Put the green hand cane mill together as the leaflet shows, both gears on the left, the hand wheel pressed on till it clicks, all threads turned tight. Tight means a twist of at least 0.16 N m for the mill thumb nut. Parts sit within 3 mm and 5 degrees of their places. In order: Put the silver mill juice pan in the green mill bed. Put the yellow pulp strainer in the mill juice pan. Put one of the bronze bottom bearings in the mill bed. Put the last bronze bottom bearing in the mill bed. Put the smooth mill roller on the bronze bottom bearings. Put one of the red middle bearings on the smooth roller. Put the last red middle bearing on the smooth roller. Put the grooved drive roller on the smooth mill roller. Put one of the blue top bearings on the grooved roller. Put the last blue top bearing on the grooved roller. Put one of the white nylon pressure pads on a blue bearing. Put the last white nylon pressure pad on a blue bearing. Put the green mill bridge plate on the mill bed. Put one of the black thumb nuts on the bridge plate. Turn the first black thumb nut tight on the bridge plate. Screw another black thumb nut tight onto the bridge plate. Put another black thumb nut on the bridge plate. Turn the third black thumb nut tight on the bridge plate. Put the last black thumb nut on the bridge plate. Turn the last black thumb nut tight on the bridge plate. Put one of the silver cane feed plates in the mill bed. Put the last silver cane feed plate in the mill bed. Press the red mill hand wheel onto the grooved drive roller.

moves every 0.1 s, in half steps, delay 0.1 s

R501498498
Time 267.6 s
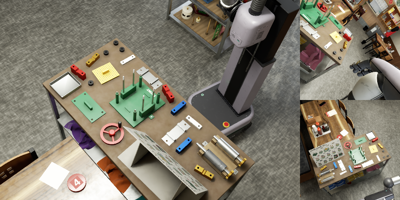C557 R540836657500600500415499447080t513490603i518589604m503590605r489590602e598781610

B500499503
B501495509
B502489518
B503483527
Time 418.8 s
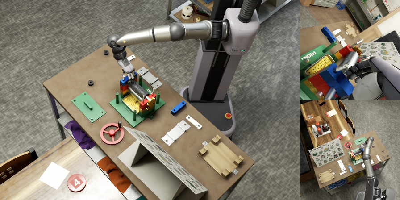C557 R487872523498600492568496427050t513505604i518568607m503568607r489569602e541812546

Rt499503500i500500499m500500499
hold
hold
R502460501t500502500i500501500m500501500
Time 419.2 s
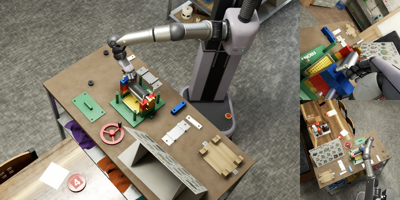C557 R487872523498600492568496427047t512508605i518568606m503568606r489569602e541812546

R507424501
R533404504
R566416506502500501500e562432489
R597458506e587428474
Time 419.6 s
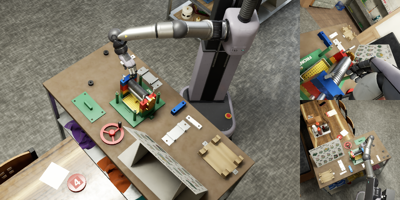C557 R493858523497600492568497427046t513510605i518568606m503568606r489569602e547804545

R618500503e598440465
R625534498502498501500e600456459
R624552493
R622564486
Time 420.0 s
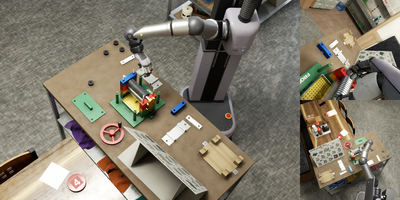C557 R512862523496600493569497427046t513510605i518568606m503568606r489569602e565795539

R619568478503498500500
R614572468
R609574459503498500500
R604576452
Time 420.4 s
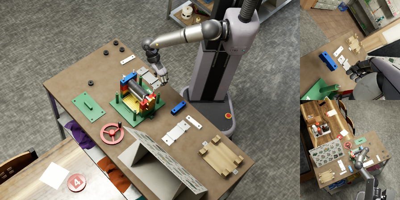C557 R534876517496600494569499428046t513510605i518568606m503568606r489569602e579795533

R599576448502498501500
R595578444
R588582443502498501500
R571584450
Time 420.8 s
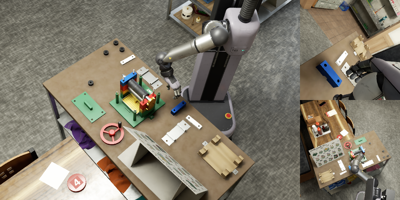C557 R549889508495600495570500429046t513510605i518568606m503568606r489569602e589799527

R552582463
R531556479
hold
R504506498
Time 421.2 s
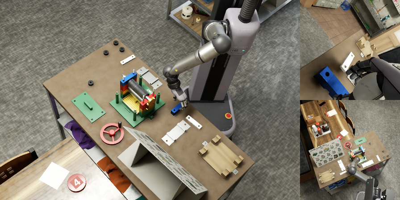C557 R555900503495600495570500429046t513510605i518568606m503568606r489569602e591804523

hold
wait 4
R502496501
hold
hold
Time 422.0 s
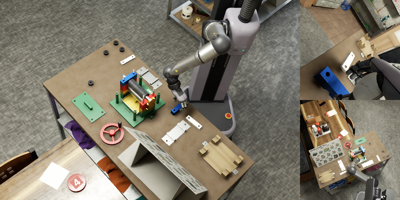C557 R555900503495600495570500429046t513510605i518568606m503568606r489569602e591804523

hold
R502514501
R500528500
R500536500
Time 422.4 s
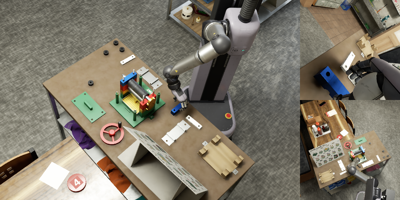C557 R555903503495600495570500429046t513510605i518568606m503568606r489569602e590806522

R502534501
R503522500
hold
hold
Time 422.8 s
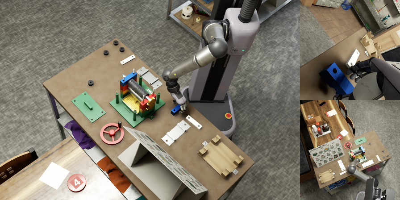C557 R555907502495600495570500429046t513510605i518568606m503568606r489569602e588809521

hold
Rt500505500i500495500m500494500
Rt500518500i500491501m500491502
Rt500520500i501493502
Ri500492501m500491501
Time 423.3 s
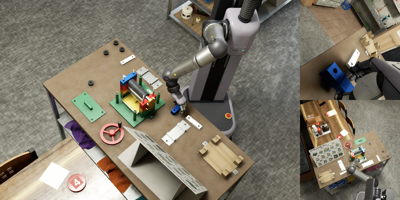C557 R555907502495600495570500429026t513523605i518562607m503561607r489569602e588809521

Rt500510499i500489499m500489498
Rt500512497i499486497m500487497
Rt501517495i499485496
Rt501520494i499484495
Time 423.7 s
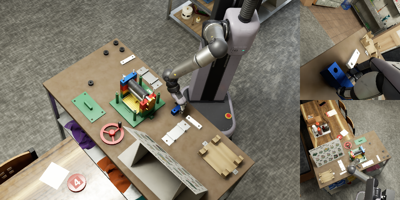C557 R555907502495600495570500429019t512525606i518556607m503556608r489569602e588809521

Rt500522493
Rt500524492
Rt500525492
hold
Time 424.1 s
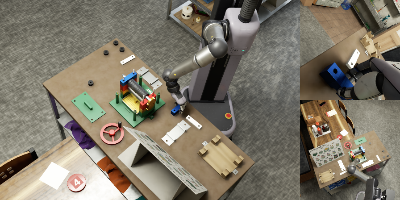C557 R555907502495600495570500429018t511525606i518556607m503556608r489569602e588809521

hold
R502472501
R498442499
R486412488
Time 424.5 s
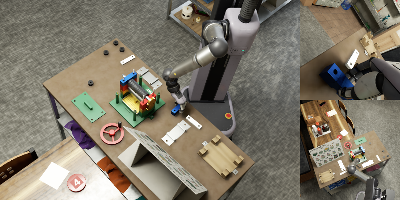C557 R555901502495600495570500429018t510525606i518556607m503557608r489569602e589806522

R473394479
R456390471
R446392467500502500500
R439396467
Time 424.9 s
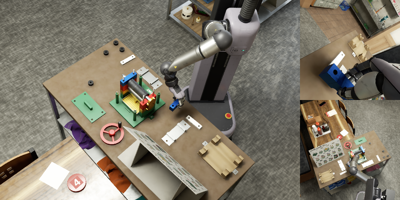C557 R547882497495600495570500428018t509525606i518556607m503557608r489569602e591799527

R434398470
R430400474
R426402482500502500500
R421404491
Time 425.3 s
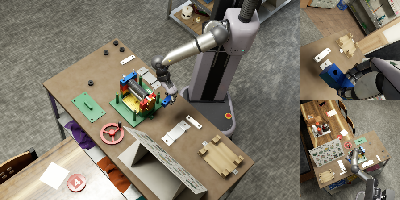C557 R536867493495600495569500428018t509525606i518556607m503557608r489569602e585797530

R416408500
R410416510498502499500
R411430519
R428472520
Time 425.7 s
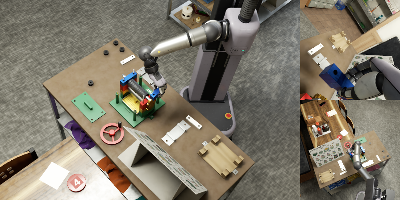C557 R520852493496600495569499427018t509525606i518556607m503557608r489569602e572797533

R450512515
R477524509
R492514504
hold
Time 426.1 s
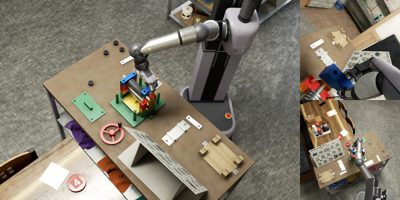C557 R513854495496600495569499427018t509525606i518556607m503557608r489569602e566799534

hold
hold
R503502503500510506500
R506504502501518508500
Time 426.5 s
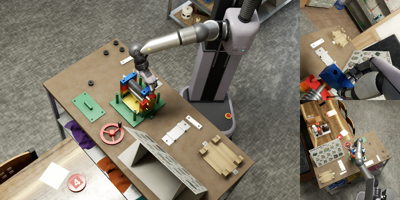C557 R513855495495600495568499426018t509525606i518556607m503557608r489569602e567799534

R507506504501518508500
R506508502
R502514501
R502518501
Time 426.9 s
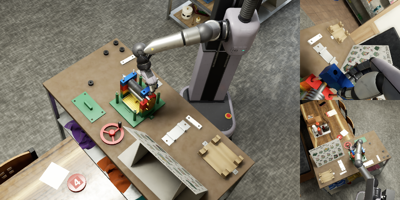C557 R513857496491600496561502421018t509525606i518556607m503557608r489569602e570798533

R502512501
hold
hold
hold
hold
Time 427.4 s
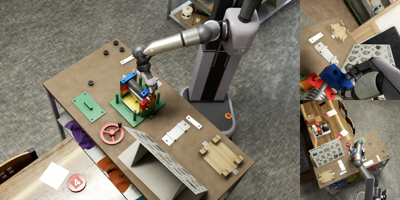C557 R513859496491600496561502421018t509525606i518556607m503557608r489569602e570799532

R502508501
R502518501498498499500
R502526501
R502528501
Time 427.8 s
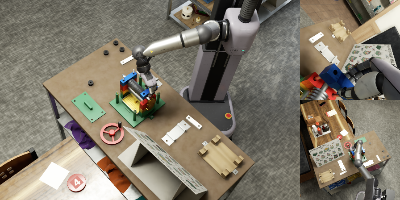C557 R513862495492600495562501422018t509525606i518556607m503557608r489569602e569800532

R503536503
R503542503
R504544501
R503538500
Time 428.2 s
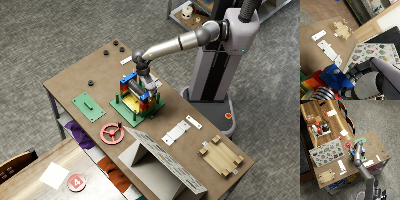C557 R513870495492600495562501422018t509525606i518556607m503557608r489569602e568802530

R502524501
hold
Rt504508498
R502504501500500500500t507512496
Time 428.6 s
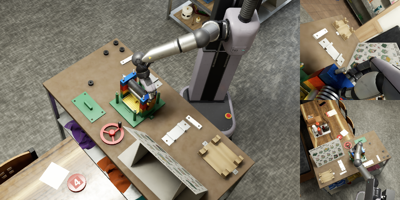C557 R513872495492600495562501422019t510524606i518555607m503557608r489569602e567803530

Rt509513496
R500502503t508501498i500504500m500507500
Rt508482499i500511501m500511501
Rt508476497i499511500m500511500
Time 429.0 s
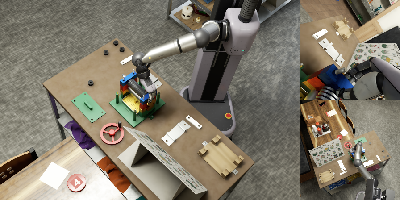C557 R513872495492600495562501422026t517519605i518556606m503560608r489569602e567803530

Rt501476497i499512500m500512500
Rt494488498i499513500m500512500
Rt492498500i500516500m499512500
Rt494503501i502515500m499503501
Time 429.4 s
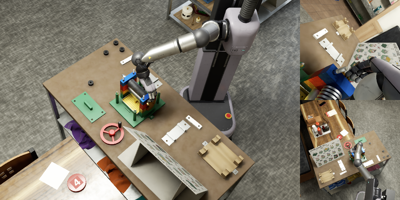C557 R513872496492600495562501422062t514498604i517571606m502574608r489569602e567803530

Rt498506501i502503500m500495500
Rt500507501i500494500m501492499
Rt500507501i499492500m501495498
Rt500505500i499494499m501498498
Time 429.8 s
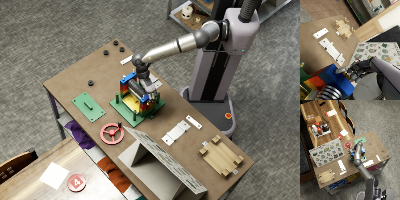C557 R513872495492600495562501422051t512506605i518570606m503568607r489569602e567803530

Rt500504500
hold
Ri500499500
R502492501t500503500i500496500m500496500r500496500
R502462501t500504500i500495500r500495500
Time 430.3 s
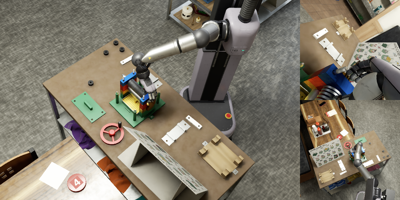C557 R513872495492600495562501422044t512510605i518566605m503566606r489567602e567803530

R504430501500498500500t500504500
R511414499500486500500t500504500
R523418498500472500500t500505499i500497500m500498499r500499500
R541444495501462498500t501515497i500492498m500495498
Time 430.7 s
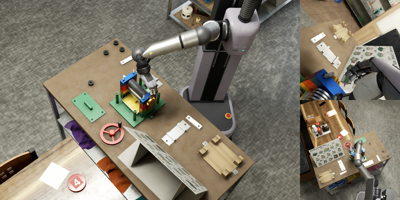C557 R516858495493600494570501429035t512515604i518562605m503563605r489564602e569800532

R557472491501458498500t500501500i500501500m500500499e517486504
R569498487501456498500m500502501
R574516487501456498500m500503501
R573526488501456498500
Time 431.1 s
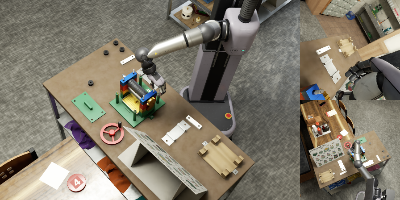C557 R526857493495600493585501447035t512516605i518563605m503564605r489564602e573798532

R570534489501456498500
R569536487501454498500
R567538489501454498500
R567540489501456498500
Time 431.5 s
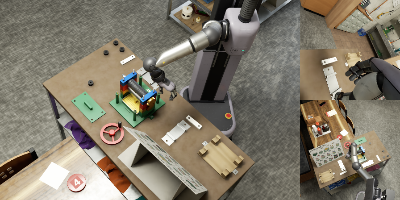C557 R538864491497600493596501472036t512515605i518564605m503564605r489564602e579800528

R564542489501456498500
R564544489501456498500
R563544491501456498500
R563544491503456500500
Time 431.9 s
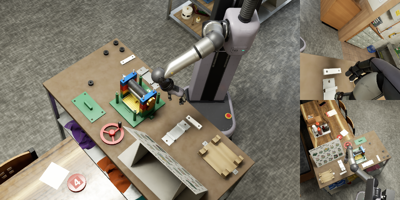C557 R549872489500600493600500499036t512515605i518564605m503564605r489564602e584803525

R562546489503456500500
R562548489503454500500
R559548490500454500500
R557550491500456500500
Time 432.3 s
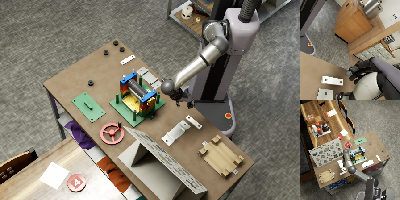C557 R560880487501600495596500527036t512515605i518564605m503564605r489564602e590807521

R557550491500456500500
R556552493503456500500
R553556493503456500500
R549560492502456501500
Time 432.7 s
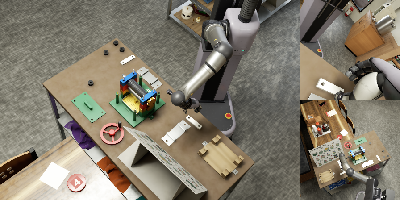C557 R569890485502600497586500552036t512515605i518564605m503564605r489564602e596813518

R543562492500456500500
R535564496500462500500
R523562498500470500500
R513544500500482500500
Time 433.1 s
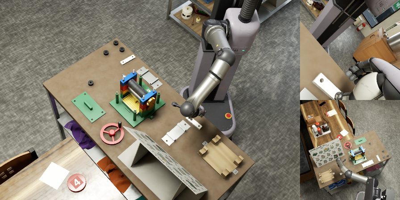C557 R575902484503600498571500571036t512515605i518564605m503564605r489564602e599821515

hold
hold
hold
hold
R502510501499498502500
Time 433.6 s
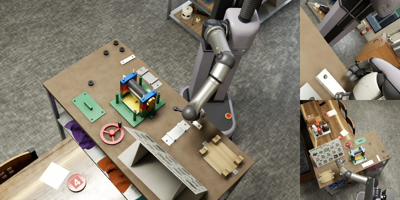C557 R576904484503600498568499573036t512515605i518564605m503564605r489564602e600823515

R502522501
R502534501
R502536501
R502526501
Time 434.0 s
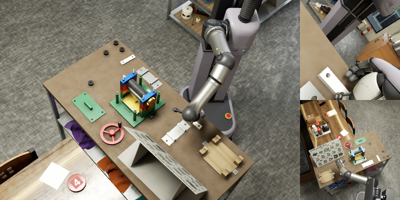C557 R576909484502600498568500574036t512515605i518564605m503564605r489564602e599826514

hold
hold
hold
Rt500507500i500494500m500494500
Rt500514500i501493501m500492501
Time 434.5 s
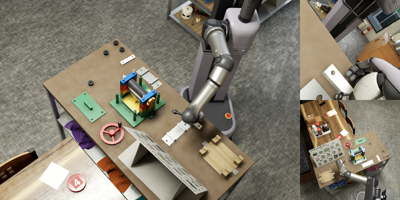C557 R576911483503600498568500574036t512515605i518564605m503564605r489564602e599827513

Ri500493501m500492501
Rt500509500i500492500m500491500
Rt501509499i499491500m500490499
Rt501514497i500491499m500489498
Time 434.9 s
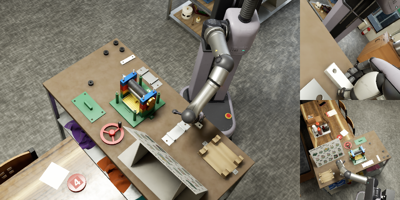C557 R576911483502600497568500574020t512524606i518557607m503556607r489564602e599827513

Rt502520494i500489498m500488497
Rt501522494i499488497m500488496
Rt501524493i499488497m501488496
Rt501526492
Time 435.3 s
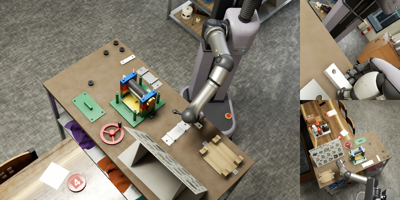C557 R576911483502600497568500574018t512523606i518555607m502554608r489564602e599827513

hold
hold
R499474502500504500500
R495448503500510500500
R480430504499522502500
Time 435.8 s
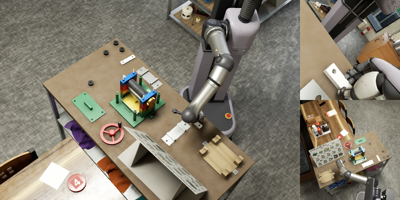C557 R575908483502600497569500572018t512524606i518555607m503555608r489564602e599825514

R468428510500534500500
R454434511500542500500
R447438513500546500500e460456516
R444440513500546500500
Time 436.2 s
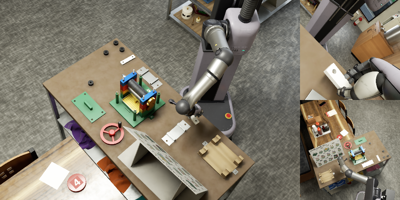C557 R568896485502600497584500554018t512524606i518555607m503555608r489564602e595817517

R444440513500546500500
R444440513500546500500
R444442513500546500500
R444442513500546500500
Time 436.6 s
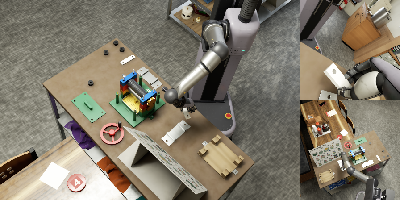C557 R556884487501600496597500525018t512524606i518555607m503555608r489564602e588810520

R444444513500546500500
R441444513500546500500
R441446513500546500500
R441446513500546500500
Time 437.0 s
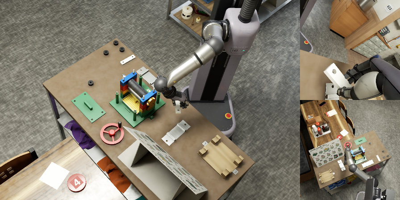C557 R547876489500600496600500500018t512524606i518555607m503555608r489564602e582806523

R441446513500546500500
R440446512500546500500
R439448513502544501500
R439448513500544500500
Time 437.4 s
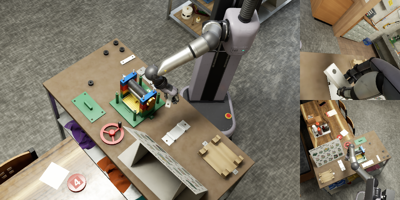C557 R536867491499600497596500472018t512524606i518555607m503555608r489564602e576802527

R439450513500546500500
R437450512499546502500
R435454515500546503500
R433460514499546502500
